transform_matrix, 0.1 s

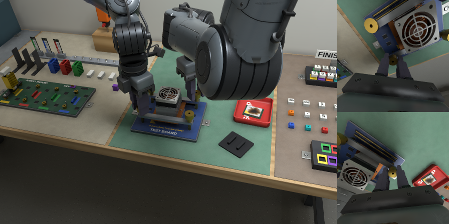R 321 -66 68, 0 0 -100, 71 -70 0, 23. L 232 69 67, 0 0 -100, -61 -79 0, 24. Base. Camera -335 -205 608, 70 24 -67, 28 -96 -6
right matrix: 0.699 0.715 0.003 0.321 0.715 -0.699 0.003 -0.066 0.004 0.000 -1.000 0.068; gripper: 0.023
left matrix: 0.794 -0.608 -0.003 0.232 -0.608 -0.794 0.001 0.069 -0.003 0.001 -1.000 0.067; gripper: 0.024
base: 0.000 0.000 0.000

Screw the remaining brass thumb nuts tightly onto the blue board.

right matrix: 0.701 0.714 0.004 0.321 0.714 -0.701 0.003 -0.066 0.005 0.001 -1.000 0.068; gripper: 0.038
left gripper: 0.038
